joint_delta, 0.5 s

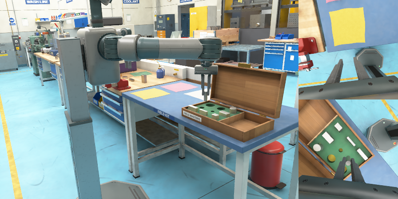R joints 88 42 -95 102 87 -84 12, 605 -226 149, -1 0 -100, -74 67 1, 19. L joints 100 89 -91 137 -83 96 -123, 360 440 248, 0 0 -100, 15 -99 0, 41. Torso joints 797. Base. Camera -264 -1387 566, 38 88 -30, 91 -41 -5

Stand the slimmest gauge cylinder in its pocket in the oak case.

R460519494440474532391482 B500500500
